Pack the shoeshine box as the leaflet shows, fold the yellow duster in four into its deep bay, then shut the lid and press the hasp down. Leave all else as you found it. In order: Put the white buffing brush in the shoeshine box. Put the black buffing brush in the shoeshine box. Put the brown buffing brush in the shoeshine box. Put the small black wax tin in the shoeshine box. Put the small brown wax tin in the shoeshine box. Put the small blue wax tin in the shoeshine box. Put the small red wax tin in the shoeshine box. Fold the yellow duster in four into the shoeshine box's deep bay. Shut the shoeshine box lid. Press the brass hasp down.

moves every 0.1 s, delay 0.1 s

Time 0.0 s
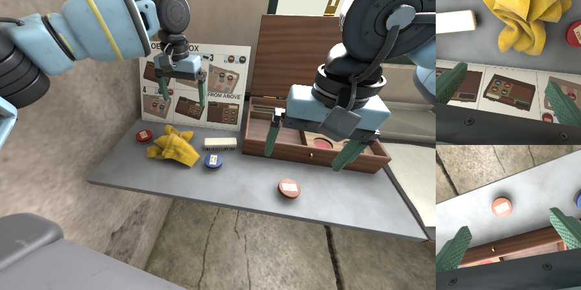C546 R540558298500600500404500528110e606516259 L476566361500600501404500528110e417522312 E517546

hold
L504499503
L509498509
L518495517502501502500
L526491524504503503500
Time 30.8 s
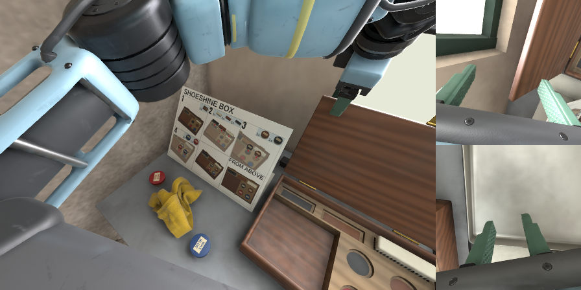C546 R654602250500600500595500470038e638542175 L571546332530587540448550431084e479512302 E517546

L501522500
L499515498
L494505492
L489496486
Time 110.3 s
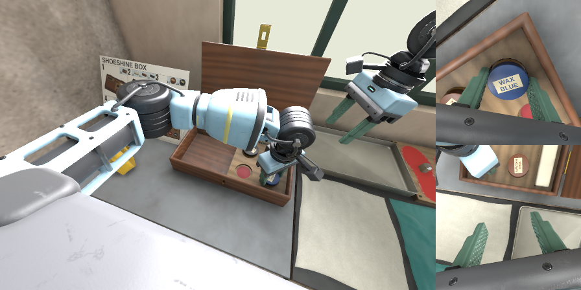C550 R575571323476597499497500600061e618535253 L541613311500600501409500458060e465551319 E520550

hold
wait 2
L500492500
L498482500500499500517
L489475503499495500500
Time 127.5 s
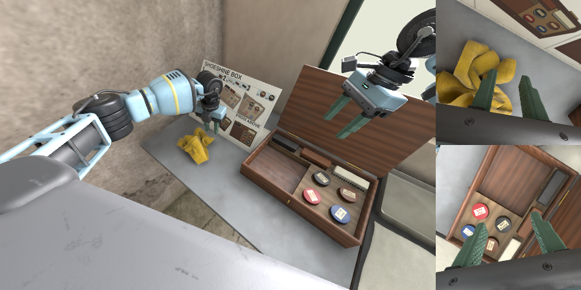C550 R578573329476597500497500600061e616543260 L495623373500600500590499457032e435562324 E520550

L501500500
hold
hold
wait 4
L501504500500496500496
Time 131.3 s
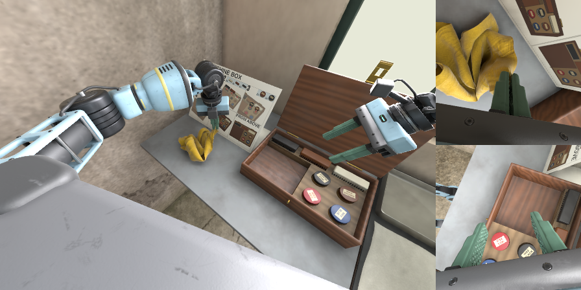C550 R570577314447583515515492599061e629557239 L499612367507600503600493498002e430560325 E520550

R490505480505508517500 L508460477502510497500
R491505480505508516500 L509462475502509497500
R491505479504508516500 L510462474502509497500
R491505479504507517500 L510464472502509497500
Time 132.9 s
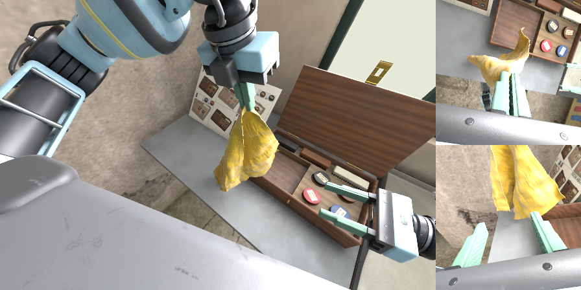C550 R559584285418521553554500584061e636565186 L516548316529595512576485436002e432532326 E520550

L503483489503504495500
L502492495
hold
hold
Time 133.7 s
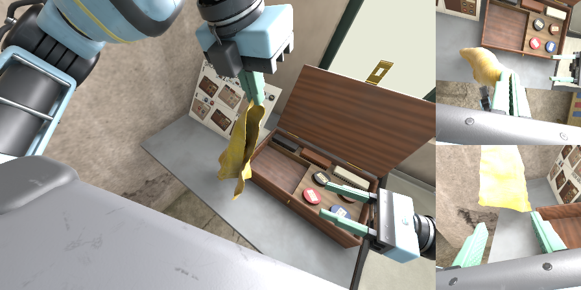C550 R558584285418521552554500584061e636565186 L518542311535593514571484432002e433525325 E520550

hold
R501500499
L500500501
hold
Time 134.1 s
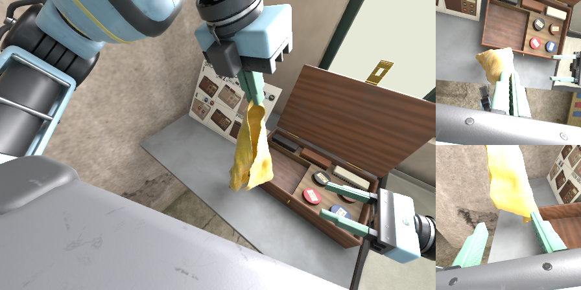C550 R559584285418521552554500584061e636564186 L517542311535593514571484432002e432525325 E520550

hold
hold
hold
hold
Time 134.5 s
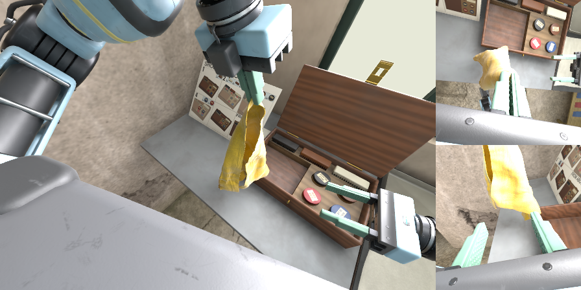C550 R559584285418521552554500584061e636564186 L517542312535593514571484432002e432526325 E520550

hold
hold
hold
hold
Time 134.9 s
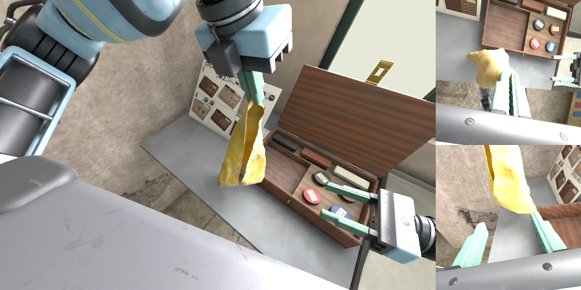C550 R559584285418521552554500584061e636564186 L517542312535593514571484432002e432526325 E520550

hold
hold
hold
hold
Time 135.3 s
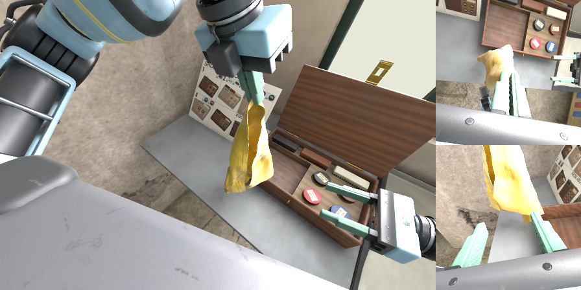C550 R559584285418521552554500584061e636564186 L517542312535593514571484432002e432526325 E520550

hold
hold
hold
hold
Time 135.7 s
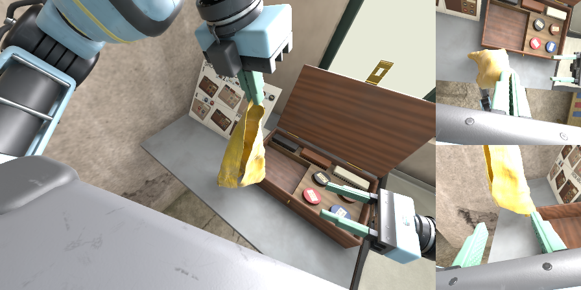C550 R559584285418521552554500584061e636564186 L517542312535593514571484432002e432526325 E520550

hold
hold
hold
hold
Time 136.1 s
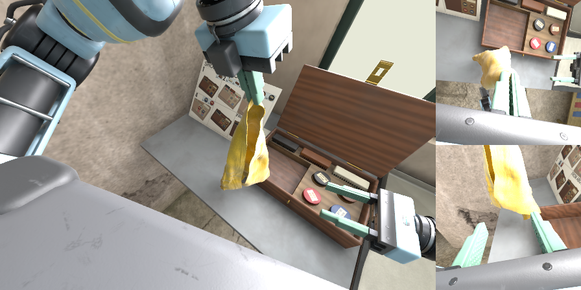C550 R559584285418521552554500584061e636564186 L517542312535593514571484432002e432526325 E520550

hold
hold
hold
hold
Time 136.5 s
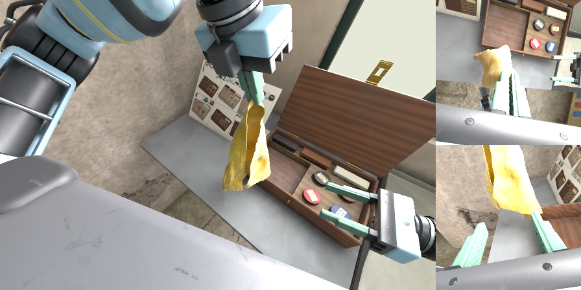C550 R559584285418521552554500584061e636564186 L517542312535593514571484432002e432526325 E520550

hold
hold
hold
hold
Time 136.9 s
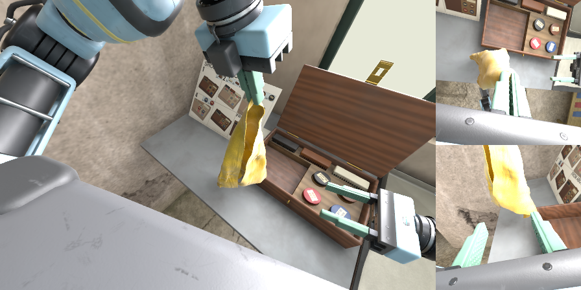C550 R559584285418521552554500584061e636564186 L517542312535593514571484432002e432526325 E520550

hold
hold
hold
hold
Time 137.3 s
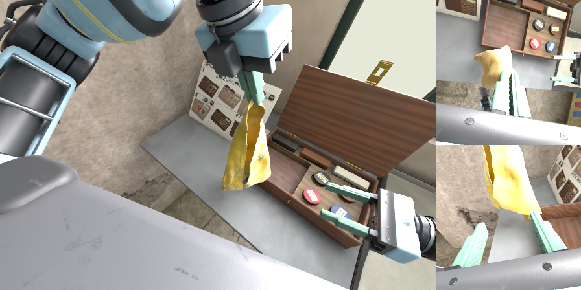C550 R559584285418521552554500584061e636564186 L517542312535593514571484432002e432526325 E520550

hold
hold
hold
hold
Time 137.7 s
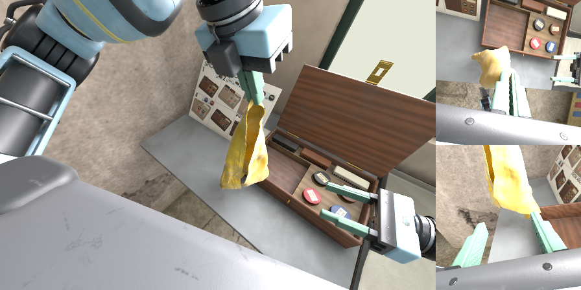C550 R559584285418521552554500584061e636564186 L517542312535593514571484432002e432526325 E520550

hold
hold
hold
hold
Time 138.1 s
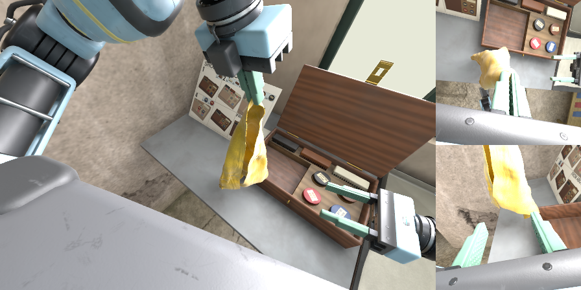C550 R559584285418521552554500584061e636564186 L517542312535593514571484432002e432526325 E520550

hold
hold
hold
hold
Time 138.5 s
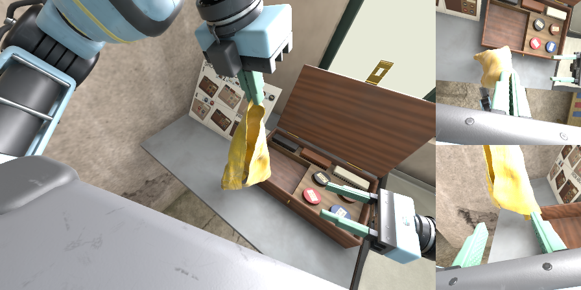C550 R559584285418521552554500584061e636564186 L517542312535593514571484432002e432526325 E520550

hold
hold
L499500500499495499500
L499499501497489499500
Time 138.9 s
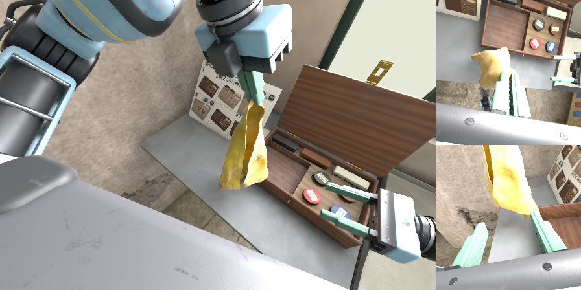C550 R559584285418521552554500584061e636564186 L517542311535593514572483432002e432526325 E520550

L499499501495486499500
L498499501494484499500
L498499502494483498500
L498498502495483498500
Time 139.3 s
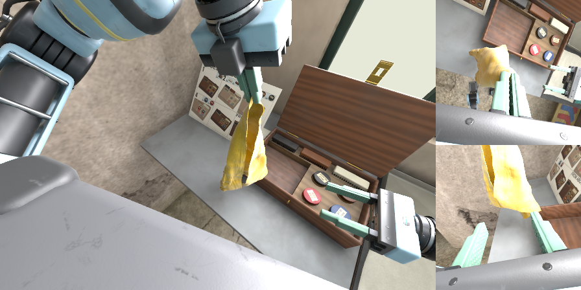C550 R559584285418521552554500584061e636564186 L517542312533593516585478452002e432525325 E520550

L498499502495484499500
L499499501494484499500
L499499501494483499500
L498498501494483499500
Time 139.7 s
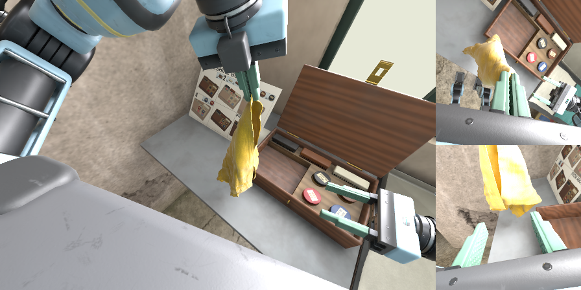C550 R559584285418521552554500584061e636564186 L516541313531594516593473476002e432523325 E520550

L498498502494483498500
R499501501500500500479 L498499502495483498500
R500502504499500499500 L497502502495483499500
R500504507497501496500 L497505503495483500500
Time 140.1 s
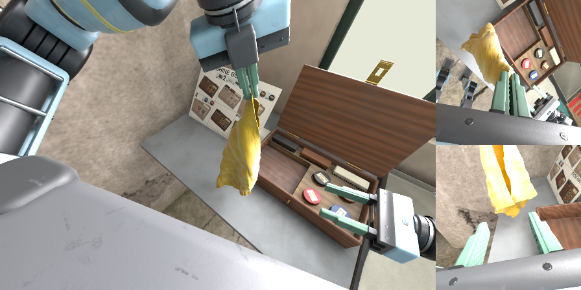C550 R559584285418522552554500584049e636565186 L515541313529594517595470503002e432522324 E520550

R498505509494501493500 L496512505495483501500
R496506511492500490500 L495520507495484503500
R493506514491500489500e503497528 L493528509495485505500
R490505516491501488500 L492534510496486505500
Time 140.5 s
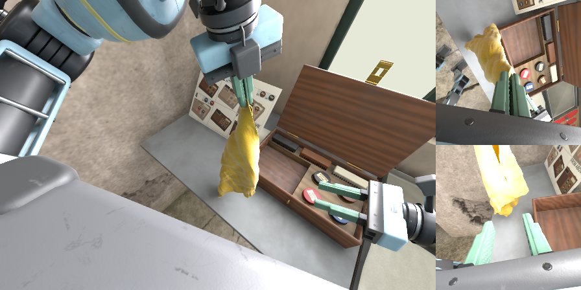C550 R557587290421536550554501584040e637564193 L513547316522596517592474529002e431523325 E520550

R484503519490502486500 L489537512498488505500
R479502522490503486500 L486538513499491505500
R474500525490504486500 L484536515499494505500e486513500
R469499527490506485500 L481537516500497504500e483515499
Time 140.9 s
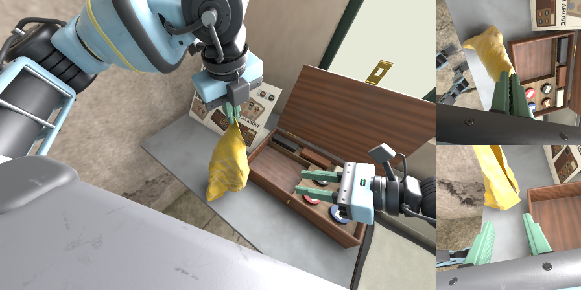C550 R551588297430555546556502583040e636566211 L509561320513598517588481544002e429530326 E520550

R465497529490508486500 L480535517500499503500
R462496528490510487500 L479535518500499503500
R460495526491511488500 L478533519499500502500
R460496523492513490500 L477533519498500500500
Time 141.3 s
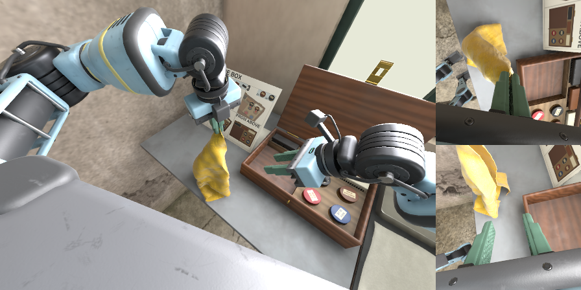C550 R534587311452577542567501574040e625566242 L499579329507598516587486546002e421537325 E520550

R462496517492514492500e456484551 L476532520498500499500
R466496512493513493500 L477529519497500499500
R473498508494510494500 L482523515
R481500504496506496500 L488516510499500499500
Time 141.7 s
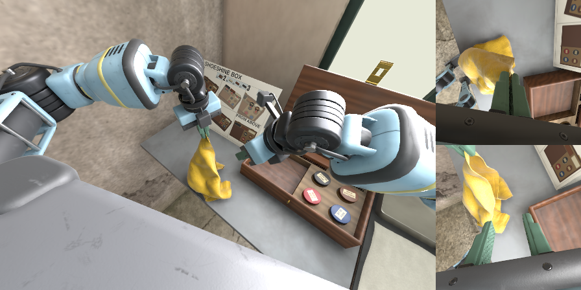C550 R518585318470586540580500560040e606560266 L489592337508599511587487547002e410545322 E520550

R490499501 L495508505
R497500499499501500500 L499502501
hold
hold
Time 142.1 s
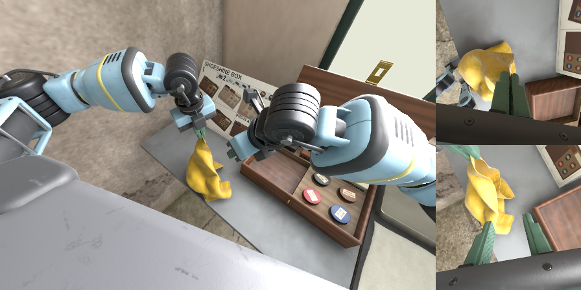C550 R514585318474588539583500556040e598558271 L487595339509599511587487547002e406548320 E520550

hold
hold
R499507501498499499490 L497503503496501498500
R498514502496498497500 L493507506492501496500
R497522502493497494500 L489511509489501494500
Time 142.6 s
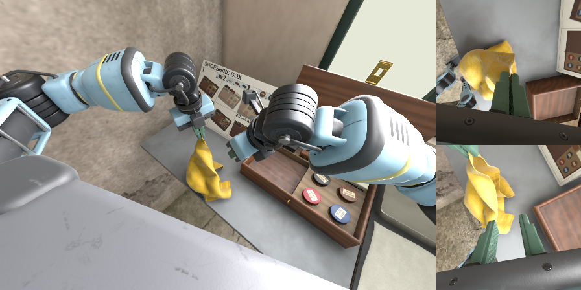C550 R514588319474589537582500557030e598559271 L486596340511599507588487546002e405548320 E520550

R496527502491497492500 L488512510487501492500
R496531502489497491500 L488513511486501492500
R496532503488496491500 L488512510487501492500
R496534503487496491500 L490510509489500493500
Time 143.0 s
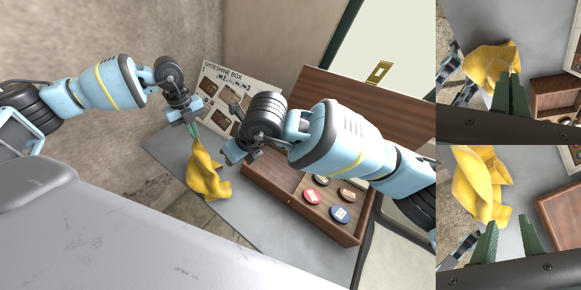C550 R512600320484596522579499561030e591560274 L482601344522597487587487548002e401552317 E520550

R497536502488496490500 L491508507491500495500
R497537502489497491500 L495504504495500497500
R498536502491497493500
R499529501495498495500 L500500500
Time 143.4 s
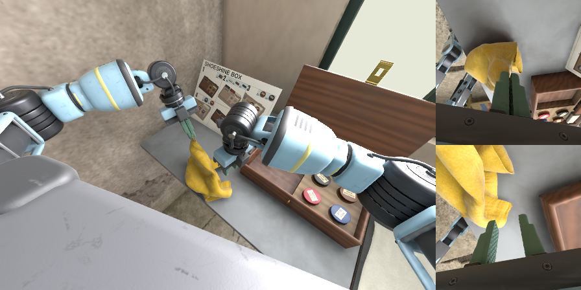C550 R511616321497600503576500565030e579563278 L479604346529593476586486549002e399555316 E520550

R500520500
R500509500500500500500
hold
R500500500500500500500
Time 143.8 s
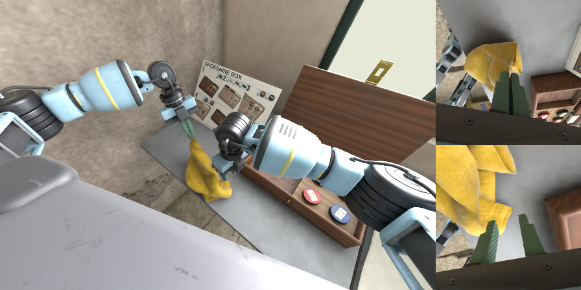C550 R510623321500600500575500566030e575567278 L479604346529593476586486549002e399555316 E520550

hold
R500501500500500500496 L500500500499500500500
R500506500500497500500
R501513499500494500500
R502518499500490500500
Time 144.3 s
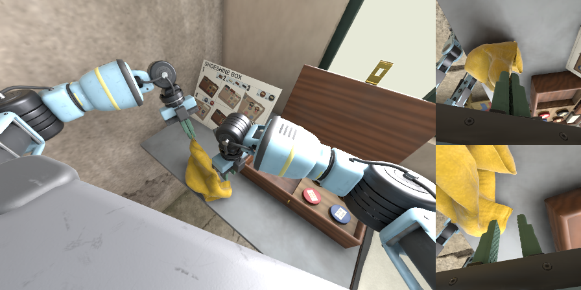C550 R510623321500600500574500567026e575567278 L479604346529593476586486549002e399555316 E520550

R503521499500488500500
R502521499500491500500
R500520499
R500517499500499500500
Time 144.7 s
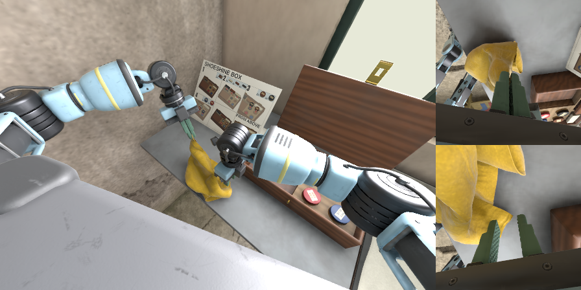C550 R511633321500600500563500578026e575570277 L479604346529593476586486549002e399555316 E520550

R500512500
R500506501
R500504500500500500474
hold
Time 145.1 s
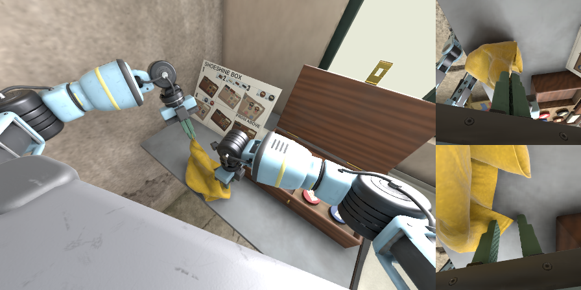C550 R511637321500600500562500578026e574573276 L479604346529593476586486549002e399555316 E520550

hold
L500500500
hold
R502504501
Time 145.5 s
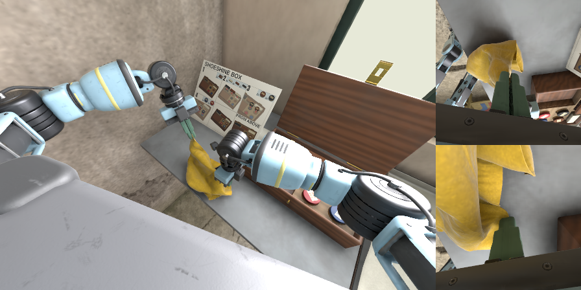C550 R511637321499600500562501579000e574573276 L479604346529593476586486549002e399555316 E520550

hold
hold
R502496501500501499510
R502488501500501499526
R500478501
